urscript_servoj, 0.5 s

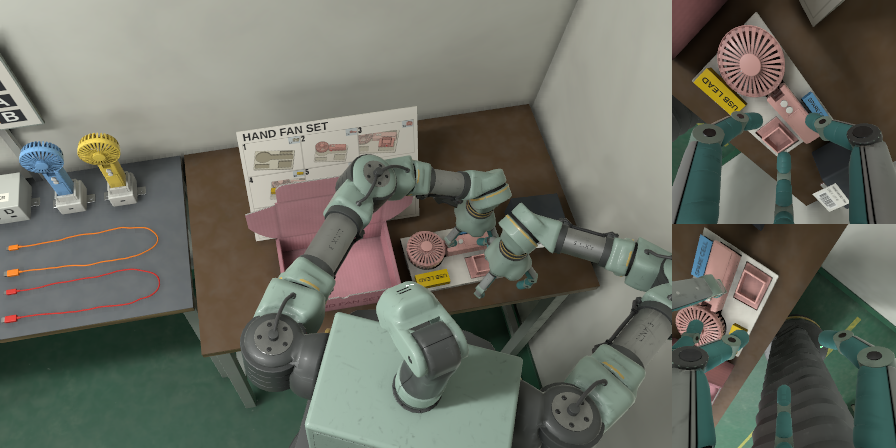R joints 79 37 -96 117 -135 100 24, 417 -147 968, 0 0 -100, -89 -46 0, 88, tips 0 -52 147, 45 26 146, -45 26 146. L joints 83 -5 -113 64 -114 79 67, 535 -69 910, 6 2 -100, 95 30 7, 56, tips 0 36 147, 31 -18 147, -31 -18 147. Torso joints 487. Base. Camera -211 51 2299, 44 12 -89, 25 -97 0
servoj([1.3711, 0.6467, -1.6740, 2.0497, -2.3594, 1.7454, 0.4148]) # right
rq_move(98) # right
set_thumb([0.000, -0.052, 0.147]) # right
set_index([0.045, 0.026, 0.146]) # right
set_middle([-0.045, 0.026, 0.146]) # right
servoj([1.4430, -0.0865, -1.9636, 1.1128, -1.9864, 1.3827, 1.1608]) # left
rq_move(155) # left
set_thumb([0.000, 0.036, 0.147]) # left
set_index([0.031, -0.018, 0.147]) # left
set_middle([-0.031, -0.018, 0.147]) # left
set_torso([0.487])
set_base([0.000, 0.000, 0.0000])

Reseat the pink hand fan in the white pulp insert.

servoj([1.1921, 0.5943, -1.7351, 1.9788, -2.5123, 1.6278, 0.4994]) # right
rq_move(97) # right
servoj([1.4150, -0.0972, -1.9618, 1.0823, -2.0101, 1.3861, 1.3031]) # left
rq_move(156) # left
set_index([0.031, -0.017, 0.147]) # left
set_base([0.000, 0.000, -0.0001])
